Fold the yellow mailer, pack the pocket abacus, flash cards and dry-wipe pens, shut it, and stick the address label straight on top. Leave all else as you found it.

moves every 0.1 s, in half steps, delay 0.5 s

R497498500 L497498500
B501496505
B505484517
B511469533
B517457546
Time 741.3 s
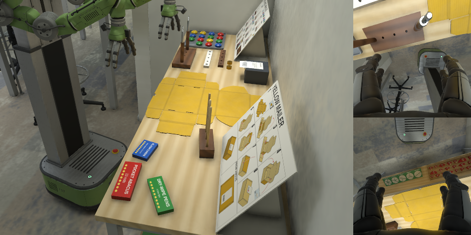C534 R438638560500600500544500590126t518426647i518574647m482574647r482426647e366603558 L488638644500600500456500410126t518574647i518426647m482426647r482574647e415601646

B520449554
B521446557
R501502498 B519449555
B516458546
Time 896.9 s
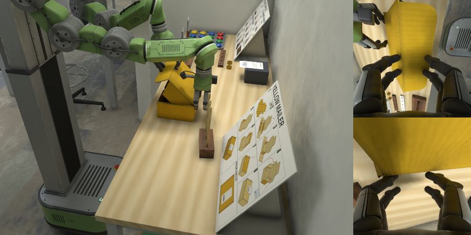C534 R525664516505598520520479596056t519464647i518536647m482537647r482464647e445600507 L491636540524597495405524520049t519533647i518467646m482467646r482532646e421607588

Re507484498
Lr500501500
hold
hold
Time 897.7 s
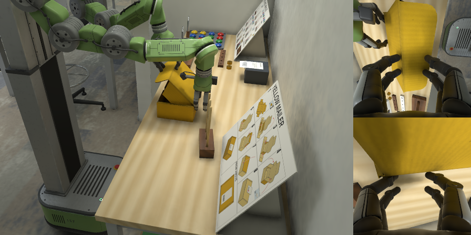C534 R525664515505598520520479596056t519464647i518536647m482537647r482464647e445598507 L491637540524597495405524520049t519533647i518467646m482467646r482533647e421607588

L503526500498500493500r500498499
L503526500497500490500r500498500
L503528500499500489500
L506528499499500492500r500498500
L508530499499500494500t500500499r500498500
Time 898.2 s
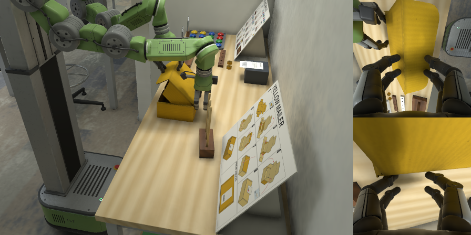C534 R526664516504598520519479596056t519464647i518536647m482537647r482464647e446598507 L493639539524597495405525519049t519533647i518467646m482467646r482535647e423608587

L508530499499500494500
L503530500499500492500
L496528502497500488500i500501500m500501500
L488528503497500488500t500495500i500507499m500507499r500492499
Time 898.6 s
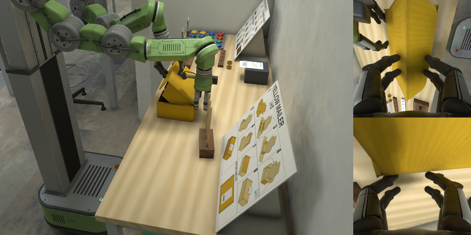C534 R526664516504598520519479596056t519464647i518536647m482537647r482464647e446598507 L494644539530595494407530519050t519533647i518467646m482467646r482534646e420613589

L482526504499500492500t500493500i500509499m500509499r500490499
Ri500501500 L479518504500500503500
L475510506502500514500r500493499
L479508504505500524500t500497499r500495499
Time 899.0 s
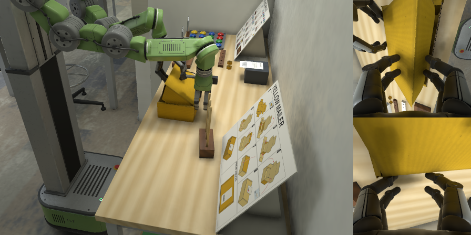C534 R526664516504598520519479596056t519464647i518536647m482537647r482464647e446598507 L496650539534594493408535518051t519535646i518467646m482467646r482534646e418617590

L486510502507500533500
L492514501506500535500t500498499i500506499m500506499r500496499
L493520502506500532500t500497499i500506499m500506499
L493526502505500524500t500498500i500503500m500503500r500497500
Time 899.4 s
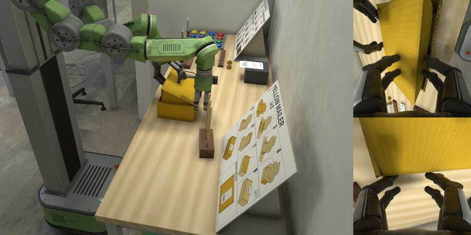C534 R526664516504598520519479596056t519464647i518536647m482537647r482464647e446598507 L493654539537593493409537518047t519531647i518468646m482467646r482531646e415619592

L496526502503500515500t500499500i500502500r500498500
L495518504t500502500i500498500m500499500r500502500
L496508502500500503500t500505501i500495501m500495501r500506501
Li500494501m500494501r500507501
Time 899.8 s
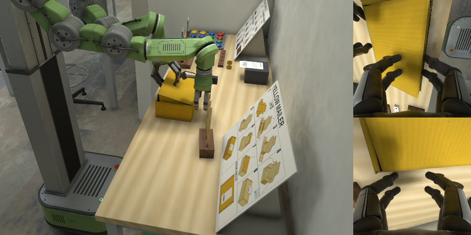C534 R526664516504598520519479596057t519464647i518536647m482537647r482464647e446598507 L490657540514599497403514519042t519530646i518471646m482471646r482529646e422613588

Li500495501r500504501
Li500494501m500495501r500501500
Lm500494501
L499498502500500500500i500494501r500499500
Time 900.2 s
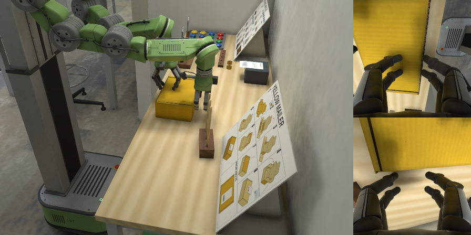C534 R526664516504598520519479596057t519464647i518536647m482537647r482464647e446598507 L489660540507600499402507519045t519531646i518470646m482470646r482530646e424612587

L499468512497500490500m500494501e488506509
R498492499 L499438524496500479500i500496501m500496501
R501454496 L498438552495500474500i500501500m500501500
R498418486500504500500 L499456577495500471500i500503500m500503500
R473420467502516501500 L499470593495500471500
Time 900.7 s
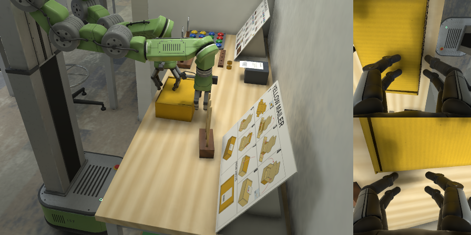C534 R526664516504598520519479596057t519464647i518536647m482537647r482464647e446598507 L489660540507600499402507519049t519533647i518468646m482468646r482534647e424612587

R439446448504526501500 L500474596496500469500
R420462436504530501500 L501476594496500469500
R415466433503530502500 L501476591496498469500
R418466432505530504500 L502474592496498469500
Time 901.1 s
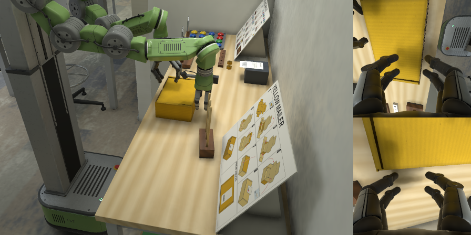C534 R527656514505598520520479596057t519464647i518536647m482537647r482464647e446595506 L490649550524597495405525519053t519533647i518465647m482465647r482533647e415615595

R420468434505530504500 L503478588496500472500
R419468435505530504500 L502486557499500482500e460516512
R422470440505530504500 Le489512501
R449482461e466502492 Le503504500
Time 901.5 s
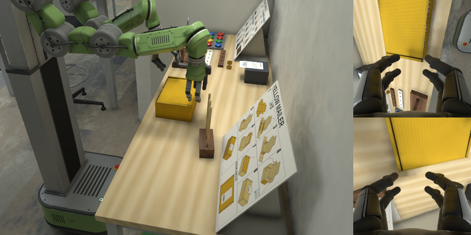C534 R515647504509597521536477590057t519464647i518536647m482537647r482464647e431597502 L491645567542590491411543518051t519533647i518466647m482466647r482533647e400621606

R481494483500506503500
hold
hold
hold
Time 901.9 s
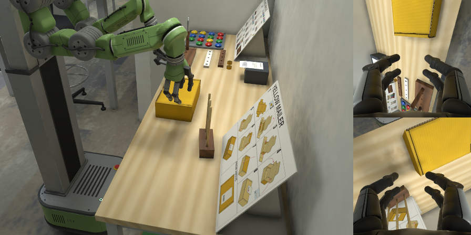C534 R498640490513597522555475579057t519464647i518536647m482537647r482464647e416597498 L492641582556582488420557516051t519533647i518466647m482466647r482533647e391624609

hold
R495498504
L496498502
R497500500
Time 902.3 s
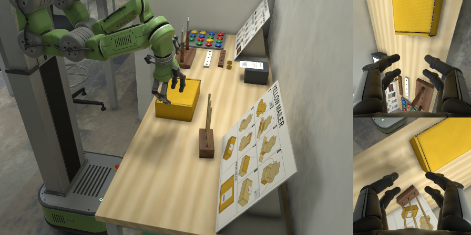C534 R494638486513597522560475576057t519464647i518536647m482537647r482464647e415597498 L492641581556582489419557516051t519533647i518466647m482466647r482533647e391624609

hold
hold
hold
R488498499500502500500 L539502512498498496500t500494500i500506500m500506500r500494500
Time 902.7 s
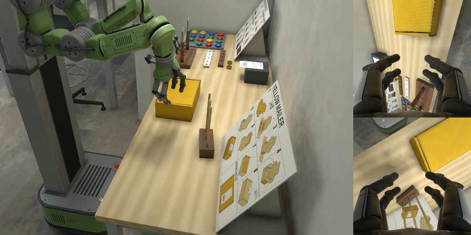C534 R493638487513597522560475576057t519464647i518536647m482537647r482464647e415597498 L492641581556582489420557516051t519533647i518466647m482466647r482533647e391624609

R482498497 L580506524t500489500i500512500m500512500r500489500
L598506530499498494500t500496499i500507499m500507499r500494499
L600506531499498492500t500486496i500521494m500521494r500480494
L600508531499498492500t500496500i500504500m500504500r500496500
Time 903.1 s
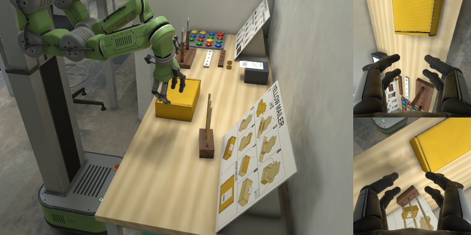C534 R494638487513597522560475576057t519464647i518536647m482537647r482464647e415597498 L492641582556582489420557516051t519533647i518466647m482466647r482533647e391624609

R497498500 L600506531499496492500t500493499i500510497m500510497r500490498
L597506531499496492500t500485495i500522491m500521491r500479492
L595504530499496492500t500502501i500496501m500495501r500504501
L597506529499498492500i500488504m500488504r500511504
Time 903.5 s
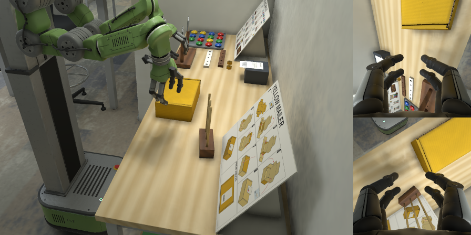C534 R492638486513597522560475576057t519464647i518536647m482537647r482464647e413598498 L510642587559580489421560515028t519523645i518479646m482479646r482521645e405625606

L598506530499498492500m500486505
L598506533499496492500
L598506530499496492500
L598506530499498492500r500501500
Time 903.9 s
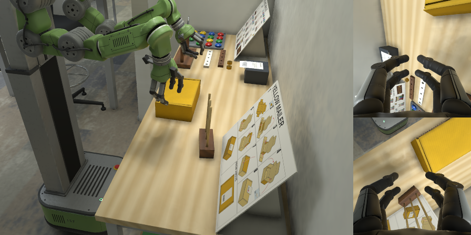C534 R492638486513597522560475576057t519464647i518536647m482537647r482464647e413598498 L532644593563577489424564512001t519511643i518495641m482493642r482508642e421624605

L594506529500498490500
L579516525498496483500
L560530521497498475500
L529544512495500461500
